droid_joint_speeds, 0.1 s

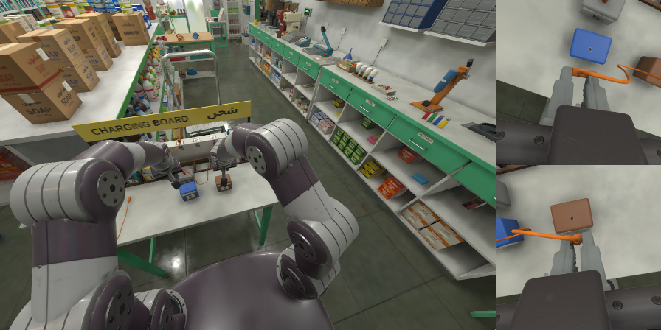R joints -21 11 31 93 -30 22 48, 517 -61 217, 46 -2 -89, -4 -100 1, 11. L joints -7 5 37 87 -13 32 28, 516 157 233, 35 7 -93, 20 -98 0, 16. Torso joints 709. Base. Camera 17 -21 784, 64 -19 -74, -29 -96 0

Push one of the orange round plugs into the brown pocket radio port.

[0.02, 0.35, 0.67, -0.64, -0.86, -0.38, 0.82, 1.00, 0.00, -0.02, 0.01, 0.01, -0.01, 0.00, 0.01, 1.00, 0.000, 0.000, 0.000, 0.00]
